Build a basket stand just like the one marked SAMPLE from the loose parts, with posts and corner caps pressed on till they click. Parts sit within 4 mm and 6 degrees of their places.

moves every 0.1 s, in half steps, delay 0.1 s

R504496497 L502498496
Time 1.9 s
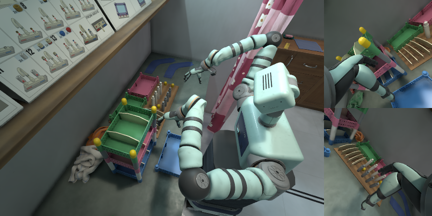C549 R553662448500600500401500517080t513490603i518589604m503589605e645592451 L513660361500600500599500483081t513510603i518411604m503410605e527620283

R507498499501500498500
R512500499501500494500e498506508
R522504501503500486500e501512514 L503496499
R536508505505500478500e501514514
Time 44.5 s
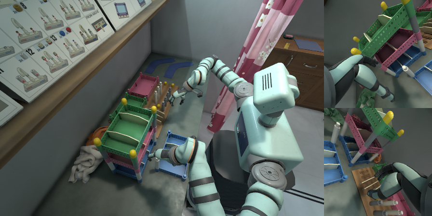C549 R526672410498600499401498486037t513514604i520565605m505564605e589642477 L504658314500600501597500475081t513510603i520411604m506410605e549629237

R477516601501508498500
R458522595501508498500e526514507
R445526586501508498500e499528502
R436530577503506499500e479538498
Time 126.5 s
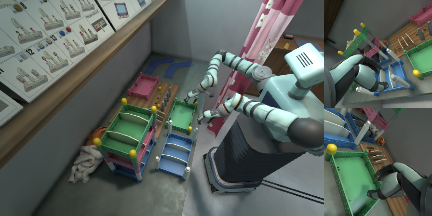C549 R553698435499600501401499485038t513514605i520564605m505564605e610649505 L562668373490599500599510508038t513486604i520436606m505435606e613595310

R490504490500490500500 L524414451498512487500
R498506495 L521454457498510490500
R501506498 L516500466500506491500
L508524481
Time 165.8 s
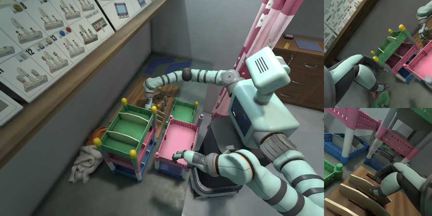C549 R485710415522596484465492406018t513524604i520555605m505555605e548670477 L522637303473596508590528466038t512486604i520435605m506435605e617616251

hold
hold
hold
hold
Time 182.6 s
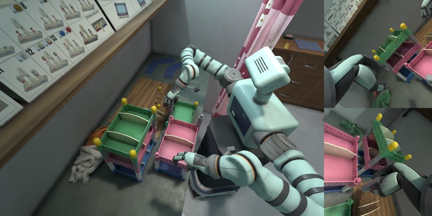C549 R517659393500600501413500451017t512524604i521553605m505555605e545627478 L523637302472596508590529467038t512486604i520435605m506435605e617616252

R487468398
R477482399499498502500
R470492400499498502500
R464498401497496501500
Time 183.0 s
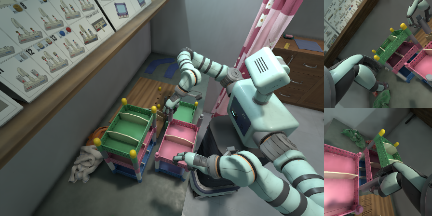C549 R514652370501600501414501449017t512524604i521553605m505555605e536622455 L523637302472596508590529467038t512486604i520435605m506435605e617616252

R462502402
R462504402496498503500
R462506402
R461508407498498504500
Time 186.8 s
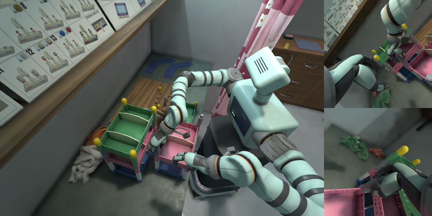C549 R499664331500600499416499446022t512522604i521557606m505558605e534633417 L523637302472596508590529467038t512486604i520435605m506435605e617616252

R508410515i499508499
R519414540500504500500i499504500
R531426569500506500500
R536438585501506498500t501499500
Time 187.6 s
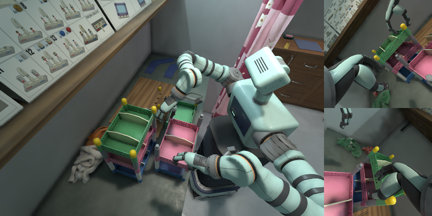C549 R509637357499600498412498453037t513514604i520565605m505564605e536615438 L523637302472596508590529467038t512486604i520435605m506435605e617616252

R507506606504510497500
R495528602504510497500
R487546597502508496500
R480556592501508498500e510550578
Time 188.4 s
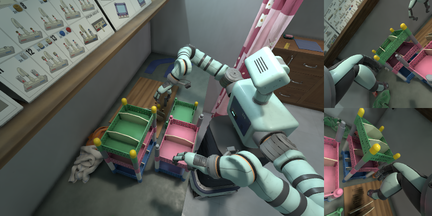C549 R504654398500600499406500465037t513514604i520565605m505564605e544626475 L523637302472596508590529467038t512486604i520435605m506435605e617616252

R477560585501508498500
R477560585500508500500
R477560585502508501500
R478560583502508501500
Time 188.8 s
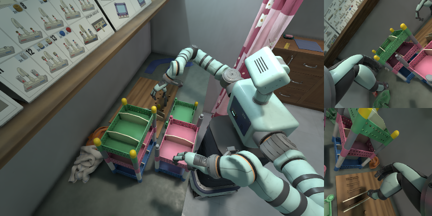C549 R499667417500600499405500470037t513514604i520565605m505564605e552634489 L523637302472596508590529467038t512486604i520435605m506435605e617616252

R476560583500508500500
R476562583500508500500
R479564577500508500500
R486572556
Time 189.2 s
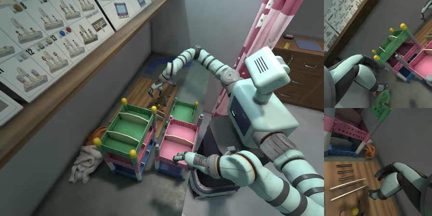C549 R493682435500600500403500476037t513514604i520565605m505564605e562639498 L523637302472596508590529467038t512486604i520435605m506435605e617616252

R492578532502502501500
R498562512502502501500
R503540504
R503522499
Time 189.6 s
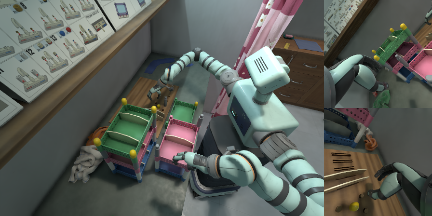C549 R491697441501600500402501478037t513514604i520565605m505564605e565644501 L523637303472596508590529467038t512486604i520435605m506435605e617616252

R503510499
hold
hold
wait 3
R502496496
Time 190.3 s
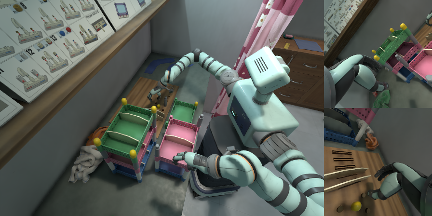C549 R491700441500600500402500478037t513514604i520565605m505564605e564646501 L523637302472596508590529467038t512486604i520435605m506435605e617616252

hold
hold
R503498499
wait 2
B493496500
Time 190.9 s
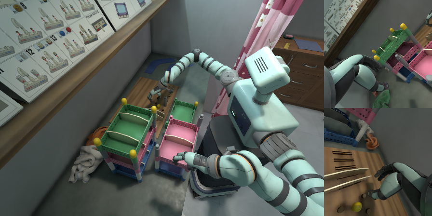C549 R491700441500600500402500478037t513514604i520565605m505564605e564646501 L523637303472596508590529467038t512486604i520435605m506435605e617616252

B480489500
B468482500
B461478500
B460478500
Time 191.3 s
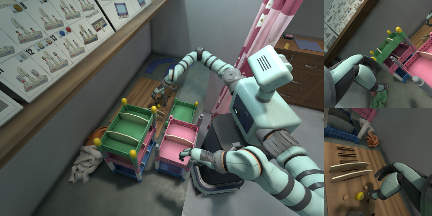C549 R500700447500600501402501478037t513514604i520565605m505564605e572646506 L531637309472596508590529467038t512486604i520435605m506435605e625616257

B467482500
B479488500
hold
hold
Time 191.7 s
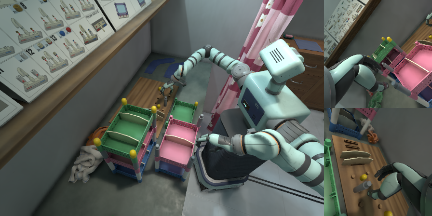C549 R513699457500600500402500478037t513514604i520565605m505564605e584646516 L545636319472596507590529466038t512486604i520435605m506435605e637616267

hold
hold
hold
hold
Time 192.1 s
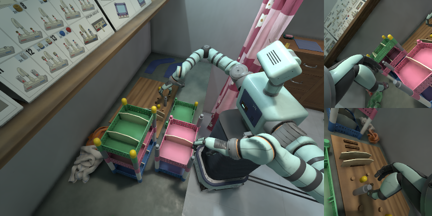C549 R511700455501600500402501478037t513514604i520565605m505564605e584646516 L542637317472596508590529467038t512486604i520435605m506435605e637616267

hold
hold
hold
hold
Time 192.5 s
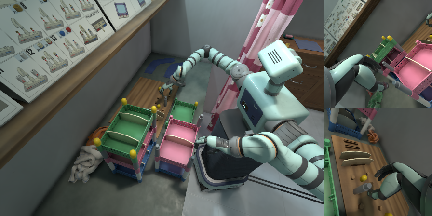C549 R512700456500600500402500478037t513514604i520565605m505564605e584646516 L543637318472596508590529467038t512486604i520435605m506435605e637616267

R504506502
R502518501
R500534500
R500548500
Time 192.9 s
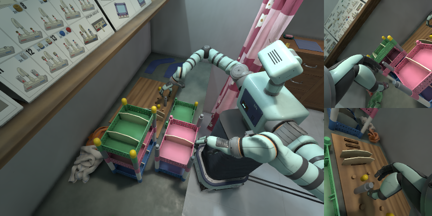C549 R511703456500600500402500478037t513514604i520565605m505564605e584647516 L543637318472596508590529467038t512486604i520435605m506435605e637616267

R503552499
R503546499t500502500i500498500m500498500
R503534499t500505500i500495500m500496500
R502522501
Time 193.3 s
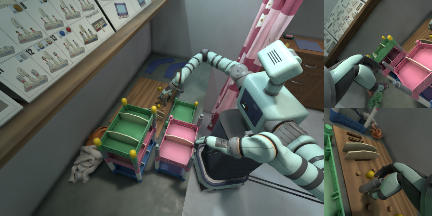C549 R511714456501600500402501478036t513515604i520564605m505563605e583653515 L543637318472596508590529467038t512486604i520435605m506435605e637616267

R502510501t500504500i500495500m500496500
R503500499t500503500i500495500m500496500
Rt500503500i500495500m500496500
Rt500503500i500495500m500496500
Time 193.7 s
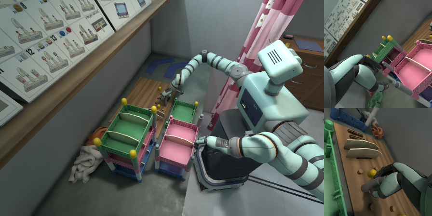C549 R511717456500600500402500478025t513520604i520557605m505558605e583655515 L543637318472596508590529467038t512486604i520435605m506435605e637616267

Rt500503500i500495500m500496500
Rt500504500i500495500m500496500
R502494501t500499500i500499500m500496500
R502480501i500501500m500496500
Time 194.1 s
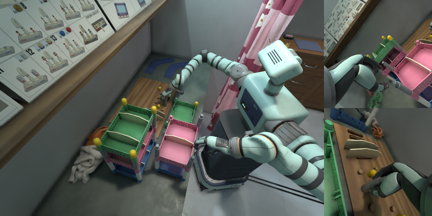C549 R511717456500600500402500478019t513522605i520553606m505554605e583655515 L543637318472596508590529467038t512486604i520435605m506435605e637616267

R503462499t500504499i500497499m500499499
R505436487t500511498i499494499m500498499
R506416472500498500500t500513497i499494498
R507416449500496500500t500509498i499496499
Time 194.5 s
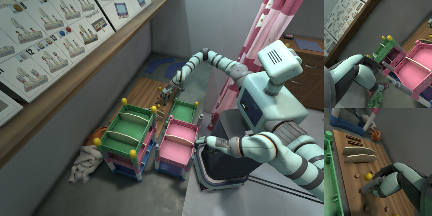C549 R512706454500600500403500478018t513522604i520552606m505553605e583651515 L543637318472596508590529467038t512486604i520435605m506435605e637616267

R506424429500496500500t501509498i499495499m500497499
R508430418500494500500i499494498m500496498
R510434414500494500500t502510498
R510434414500494500500t502512497i499493498m500495498
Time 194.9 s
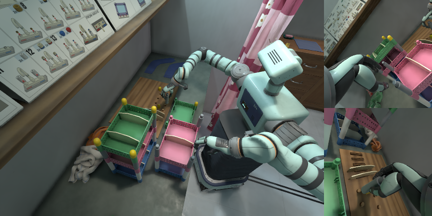C549 R513690438500600500403500474017t512523604i520552605m505553605e576647509 L543637318472596508590529467038t512486604i520435605m506435605e637616267

R511434415500494500500t502513496i499493498
R511434415500494500500
R509434416498492499500
R509434416497492501500m500495498
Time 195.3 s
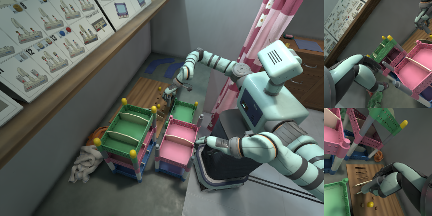C549 R515676419500600500405500470017t513523604i520552606m505553605e565642497 L543637318472596508590529467038t512486604i520435605m506435605e637616267

R511434415499494502500
R510434417500494500500
R510436417500494500500
R510442422499494502500
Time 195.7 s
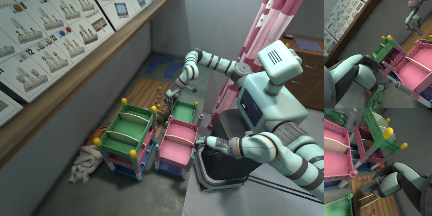C549 R516662400500600500406501465017t513523604i520552606m505553605e557634481 L543637318472596508590529467038t512486604i520435605m506435605e637616267

R510454430499494502500
R507486461
R504514488
R501518503
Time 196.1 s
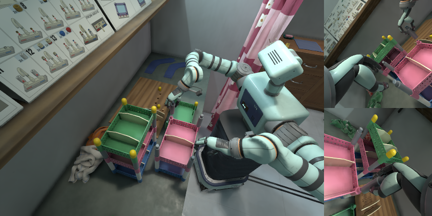C549 R518656387500600501408500462017t513523604i520552606m505553605e554629468 L543637317472596508590529467038t512486604i520435605m506435605e637616267

R502512505
hold
hold
hold
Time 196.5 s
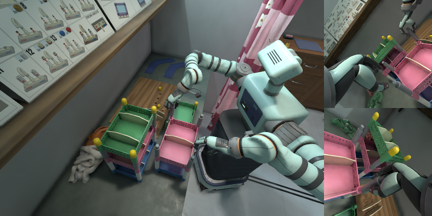C549 R518659387500600500408500462017t513523604i520552606m505553605e554631468 L543637318472596508590529467038t512486604i520435605m506435605e637616267

hold
hold
R502498505
hold
hold
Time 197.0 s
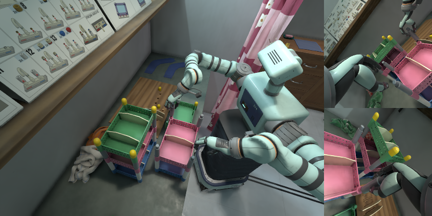C549 R518659388500600500408500462017t513523604i520552606m505553605e554631469 L543637317472596508590529467038t512486604i520435605m506435605e637616267

hold
R503500504496500500500t502513496i498492497
R503502504493500501500
R501504503493500501500
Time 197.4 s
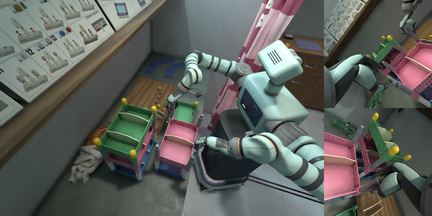C549 R518660388500600498408499462017t513523604i520552605m505553605e554631469 L543637317472596508590529467038t512486604i520435605m506435605e637616267

R501506503491500500500
R501510503
R502514501
R504518502
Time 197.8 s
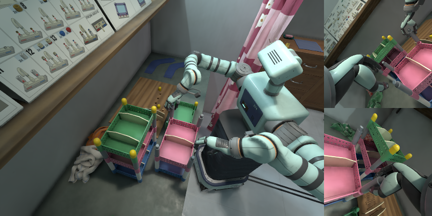C549 R517662388500600494408497462017t513523604i520553605m505553605e554634471 L543637317472596508590529467038t512486604i520435605m506435605e637616267

R504520502
R501520503
R501516503
R504508502
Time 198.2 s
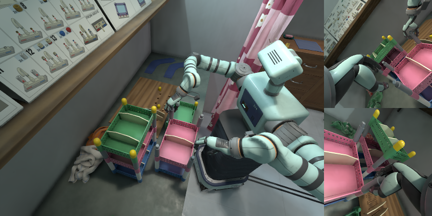C549 R517667387500600494408497462017t514523604i520553605m505553605e554637472 L543637317472596508590529467038t512486604i520435605m506435605e637616267

hold
R501506503500500500500
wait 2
R503502504t500510498i499493498m500496499
R503498504t500503500i500498500m500498500
Rt500499500i500501500m500501500
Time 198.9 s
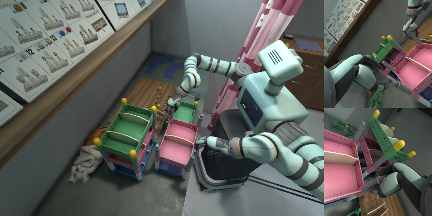C549 R518667387499600493408497462017t514524604i520553605m505553605e554637472 L543637317472596508590529467038t512486604i520435605m506435605e637616267

R503496504t500499500i500501500m500501500
R503482504t500498500i500502500m500502500
R501464503t500498500i500502500m500503500
R497450510500494500500t500494500i500507500m500506500
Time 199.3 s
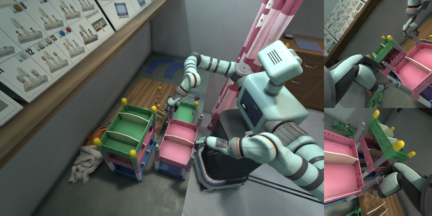C549 R517665388500600494408497462021t513522604i520555606m505555605e554636472 L543637317472596508590529467038t512486604i520435605m506435605e637616267

R492452523499488502500t499503501i500499500m500499501
R478496545501478503500t500506499i500496499m500497499
R467546562501468503500t500503500i500497500m500498500
R460570570499464502500t500503500i500498500m500499500
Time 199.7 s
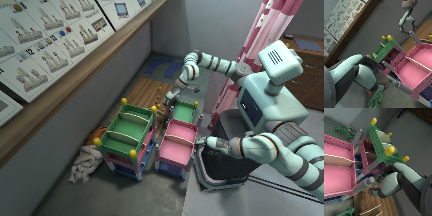C549 R515659392499600494412496453022t513521605i520556605m505556605e555635476 L543637317472596508590529467038t512486604i520435605m506435605e637616267

R461572572498464504500t500507498i499497499m500497499
R463570569500462504500t499500500i500499500m501500500
R464570567500462504500t500505499i500497499m500497499
R464570567501464503500t500497501i501502501m500501501
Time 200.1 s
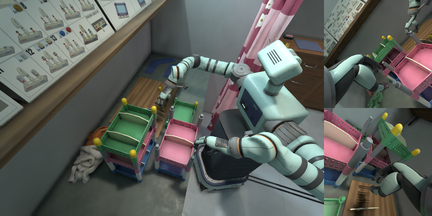C549 R506675407499600493429494430014t513527603i519553605m505554604e560651488 L543637318472596508590529467038t512486604i520435605m506435605e637616267

R463572569503464504500
R463572569502462505500
R465570565500464504500i500501500
R470572556501468503500
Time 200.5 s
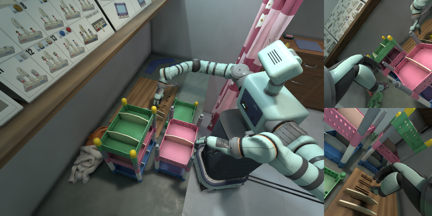C549 R497692423498600493451493413017t513525604i520555606m505555605e563662492 L543637318472596508590529467038t512486604i520435605m506435605e637616267

R476574544501474503500
R487558525501486503500
R498540508
R504522502
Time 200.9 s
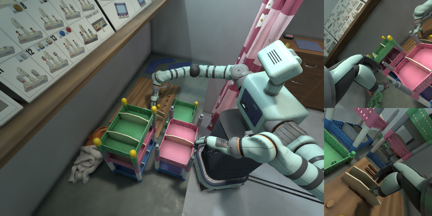C549 R491707432499600492468492405018t513524604i520555605m505555605e563670488 L543637318472596508590529467038t512486604i520435605m506435605e637616267

R504508502
hold
R503498499
hold
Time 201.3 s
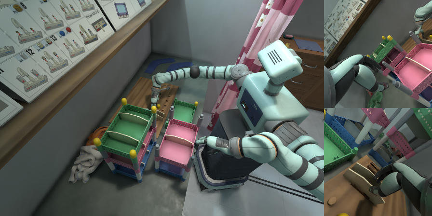C549 R492711432498600493468492405018t513524604i520555605m505555605e564671488 L543637318472596508590529467038t512486604i520435605m506435605e637616267

R502498501
R502498501
R503506499
R501516498501500503500
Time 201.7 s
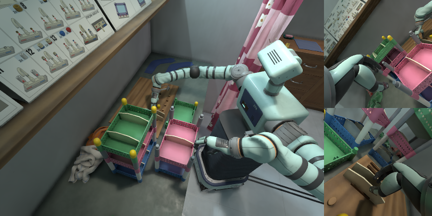C549 R492711432498600493468493405018t513524604i520555605m505555605e564672487 L543637318472596508590529467038t512486604i520435605m506435605e637616267

R501528498
R503536499t500502500i500497500m500497500
R502530501t500505500i500495500m500495500
R502520501i500494500m500495500
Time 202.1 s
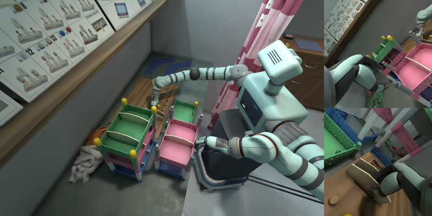C549 R491719432497600493468493405016t513525604i520554605m505554605e564675486 L543637318472596508590529467038t512486604i520435605m506435605e637616267

R503508499t500504500i500494500m500495500
Rt500504500i500494500m500495500
Rt500504500i500494500m500495500
Rt500504500i500494500m500495500
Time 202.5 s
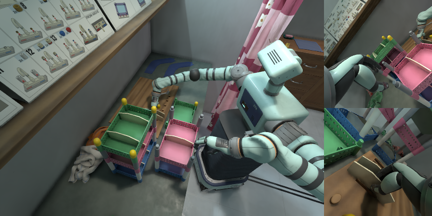C549 R491721432497600493469493405004t513530604i521547606m505547606e565676485 L543637318472596508590529467038t512486604i520435605m506435605e637616267

Rt500504500m500495500
Rt500503499i499497499m500499499
Rt501508497i498496498m500498498
Rt501510496i498496498m500497497
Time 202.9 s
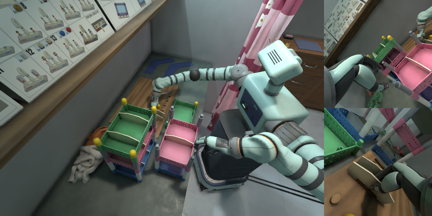C549 R491721432497600493468493405001t513531605i521544606m505545606e565676485 L543637318472596508590529467038t512486604i520435605m506435605e637616267

hold
R503498499t501510497i498494498m499495498
hold
hold
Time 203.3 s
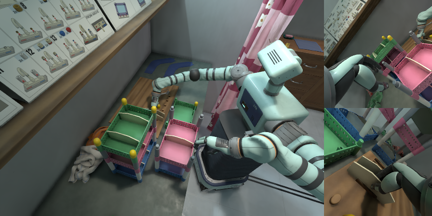C549 R491721432497600493468493405000t513532604i520544606m505545605e565676485 L543637318472596508590529467038t512486604i520435605m506435605e637616267

hold
R502482501
R504466502
R517444502
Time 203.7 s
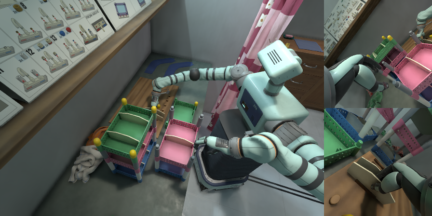C549 R491718432497600493468493405000t513532604i520544606m505544605e565676486 L543637318472596508590529467038t512486604i520435605m506435605e637616267

R536430505
R564444512
R587468515
R598482516
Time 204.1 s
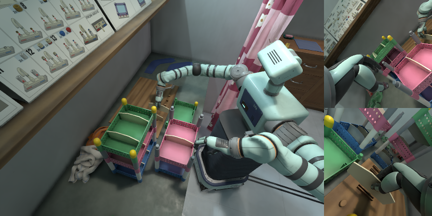C549 R501707433496600494468493405000t513532604i520544606m505544605e568671495 L543637318472596508590529467038t512486604i520435605m506435605e637616267

R600486517
R600488517
R600488517499498497500
R601488518
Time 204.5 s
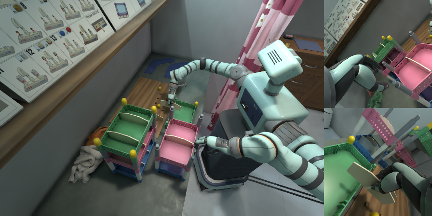C549 R523704437496600493468492405000t513532604i520544606m505544605e581668510 L543637318472596508590529467038t512486604i520435605m506435605e637616267

R600490517
R588498513499498497500
R571508511
R542516507
